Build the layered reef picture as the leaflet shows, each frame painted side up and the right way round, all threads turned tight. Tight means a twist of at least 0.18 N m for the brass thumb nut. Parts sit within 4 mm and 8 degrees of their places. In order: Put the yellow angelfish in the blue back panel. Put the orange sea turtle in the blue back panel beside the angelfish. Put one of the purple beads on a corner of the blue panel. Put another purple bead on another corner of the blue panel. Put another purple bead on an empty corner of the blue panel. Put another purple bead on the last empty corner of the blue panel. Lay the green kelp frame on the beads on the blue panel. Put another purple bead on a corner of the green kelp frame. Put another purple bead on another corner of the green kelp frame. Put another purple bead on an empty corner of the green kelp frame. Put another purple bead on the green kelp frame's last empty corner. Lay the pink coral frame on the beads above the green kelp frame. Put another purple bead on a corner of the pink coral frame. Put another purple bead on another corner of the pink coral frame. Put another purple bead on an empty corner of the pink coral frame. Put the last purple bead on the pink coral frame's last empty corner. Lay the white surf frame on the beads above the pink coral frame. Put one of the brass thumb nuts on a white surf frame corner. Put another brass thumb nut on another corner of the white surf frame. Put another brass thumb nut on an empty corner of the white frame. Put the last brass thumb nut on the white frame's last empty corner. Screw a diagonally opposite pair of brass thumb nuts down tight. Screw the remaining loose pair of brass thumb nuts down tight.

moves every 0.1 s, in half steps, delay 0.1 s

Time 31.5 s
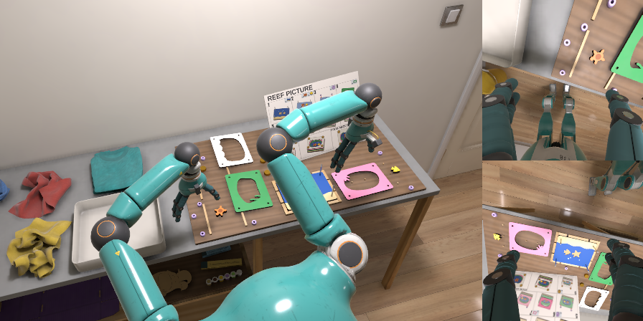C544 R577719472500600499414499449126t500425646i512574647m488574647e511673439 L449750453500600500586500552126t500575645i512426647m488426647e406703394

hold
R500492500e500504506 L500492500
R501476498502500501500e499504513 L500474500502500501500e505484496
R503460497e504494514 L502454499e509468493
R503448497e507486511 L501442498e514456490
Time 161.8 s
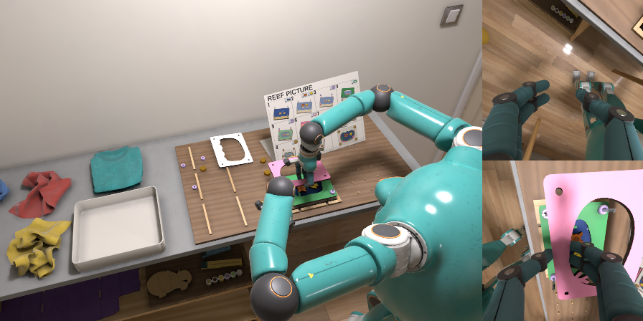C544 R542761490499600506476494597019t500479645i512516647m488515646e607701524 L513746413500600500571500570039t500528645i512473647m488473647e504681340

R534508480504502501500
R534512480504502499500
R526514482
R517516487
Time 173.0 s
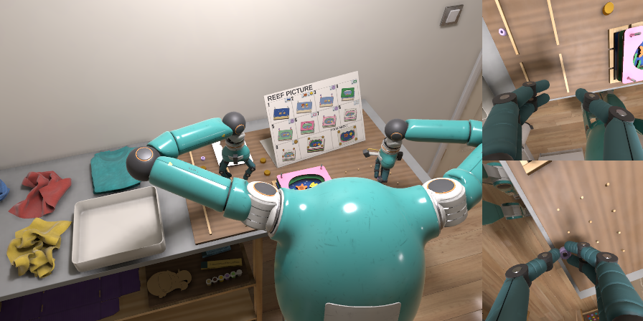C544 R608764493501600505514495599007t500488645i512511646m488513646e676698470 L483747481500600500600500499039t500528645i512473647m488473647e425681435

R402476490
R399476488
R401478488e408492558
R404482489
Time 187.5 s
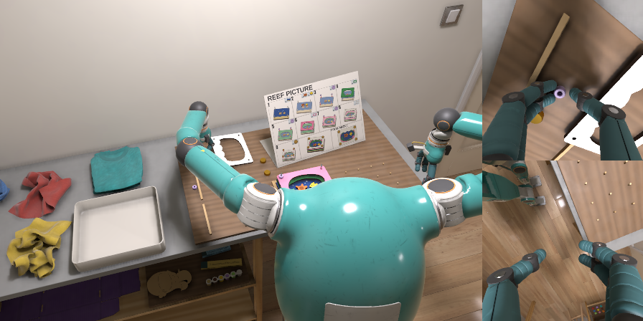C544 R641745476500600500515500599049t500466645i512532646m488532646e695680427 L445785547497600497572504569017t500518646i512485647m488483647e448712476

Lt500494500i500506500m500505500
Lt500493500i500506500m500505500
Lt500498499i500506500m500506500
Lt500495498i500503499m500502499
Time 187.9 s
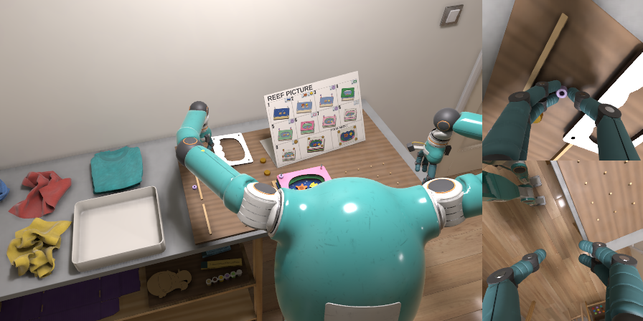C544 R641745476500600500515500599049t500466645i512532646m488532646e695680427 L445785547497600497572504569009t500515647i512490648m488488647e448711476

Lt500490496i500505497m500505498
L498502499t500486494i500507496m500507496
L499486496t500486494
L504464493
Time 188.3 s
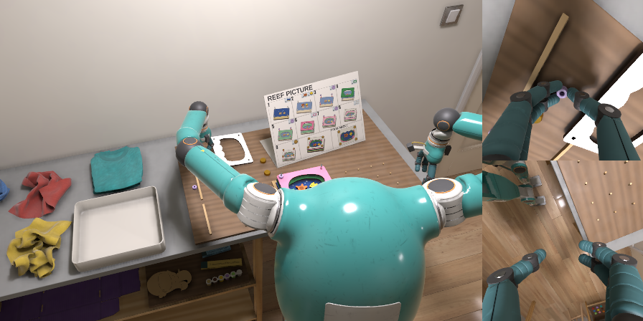C544 R641745476500600500515500599049t500466645i512532646m488532646e695680427 L445785546497600497572505569007t500514646i512492647m488488647e447711475

L528448480m500509496
L552448461t500489496
L570456446i500507497
L580468437
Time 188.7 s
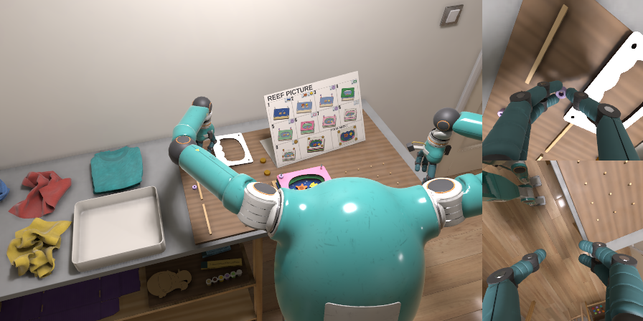C544 R640745476500600500515500599049t500466645i512532646m488532646e695680427 L452775541496600497572505569006t500513645i512492646m488488647e440704469

L583478434
L585480433
L585480433
L583480434
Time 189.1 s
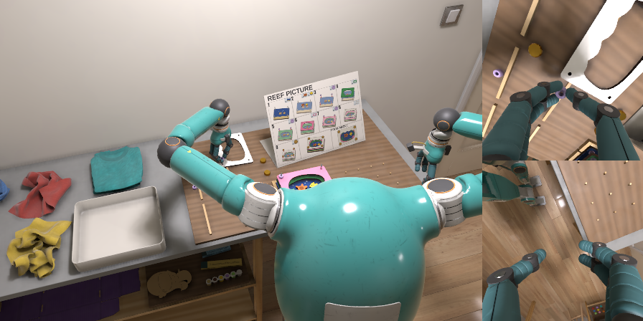C544 R640745476500600500515500599049t500466645i512532646m488532646e695680427 L470770526496600497572505569006t500513646i512492646m488488647e436700464

L586480435
L586480435e506486507
L585480433
L583480434
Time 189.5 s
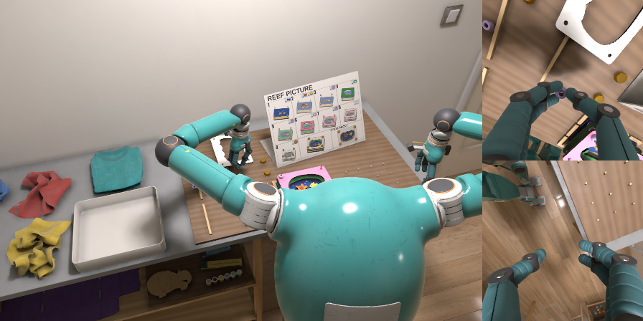C544 R640745476500600500515500599049t500466645i512532646m488532646e695680427 L489765512496600498572504569006t500513646i512492646m488488647e437697465

L584482436
L584480436
L584480436
L585480433
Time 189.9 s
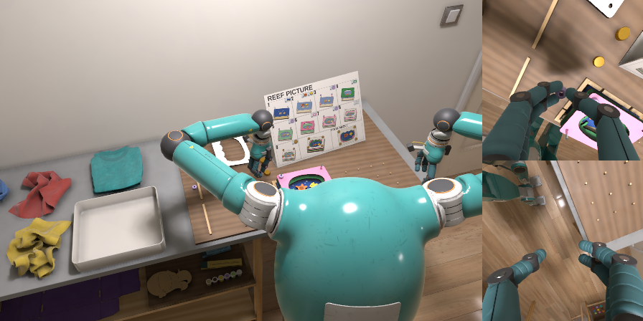C544 R640745476500600500515500599049t500466645i512532646m488532646e695680427 L507761498497600497572504569006t500513646i512492646m488488647e443697471

L583484434e553496548
L582488436500500500500
L569504448
R500500500 L550518462
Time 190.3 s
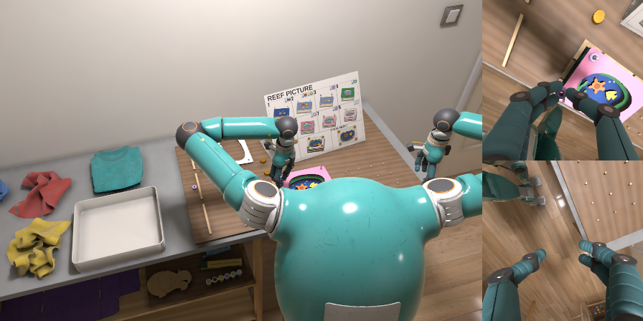C544 R640745476500600500515500599049t500466645i512532646m488532646e695680427 L526758484496600498572504569006t500513646i512492646m488488647e455697482

L525518479
L508508492
hold
hold
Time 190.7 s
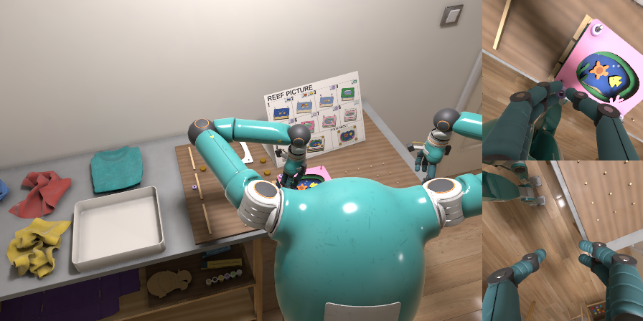C544 R640745476500600500515500599049t500466645i512532646m488532646e695680427 L530761480497600498572504569006t500513646i512492646m488488647e458699484

L498508501498500499500
L498516501496500499500
L498520501496500499500
L500520500
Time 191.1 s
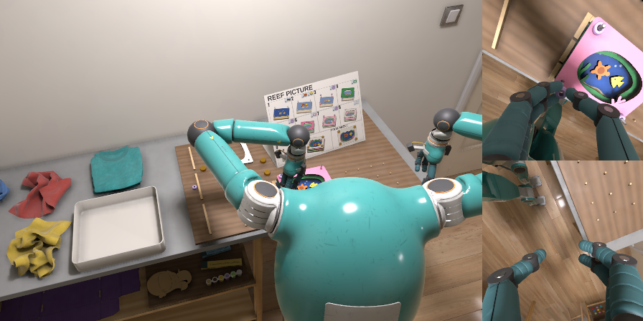C544 R640745476500600500515500599049t500466645i512532646m488532646e695680427 L530763480497600496572505569006t500513646i512492646m488488647e458701483

L500520500
L500520500
L500526500
L500532500
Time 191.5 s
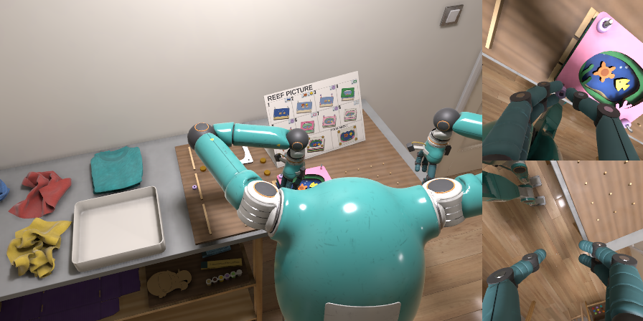C544 R640745476500600500515500599049t500466645i512532646m488532646e695680427 L530768480497600495572505569006t500513646i512492646m488488647e458705483

L500526500
L500518500
hold
hold
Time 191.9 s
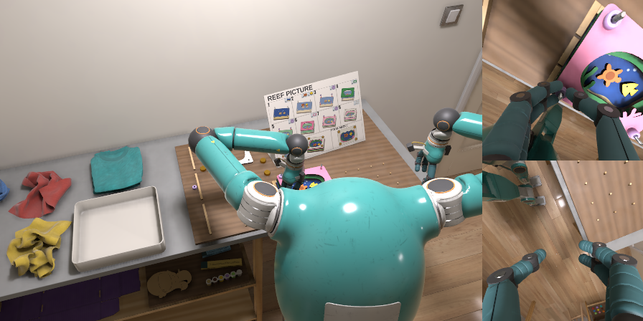C544 R640745476500600500515500599049t500466645i512532646m488532646e695680427 L530773480497600495572506569006t500513646i512492646m488488646e458707483

L500500500
hold
Lt500492497i500504499m500508497
L500502500t500497499i500501499m500503499
Lt500501500i500499500m500499500
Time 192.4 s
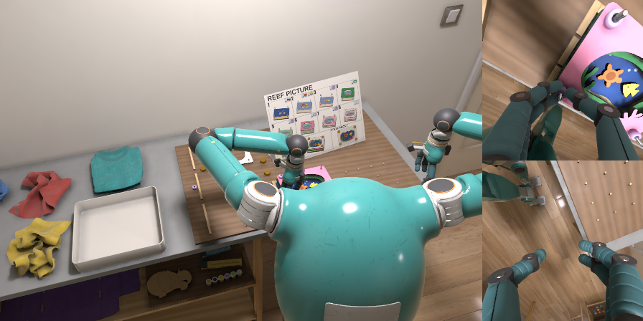C544 R640745476500600500515500599049t500466645i512532646m488532646e695680427 L530773480497600495572505569006t500513646i512492647m488487647e458707483

Lt500502500i500498500m500498500
Lt500504500i500497500m500497500
Lt500505500i500496499m500497499
L500500500t500514500i500485499m500489499
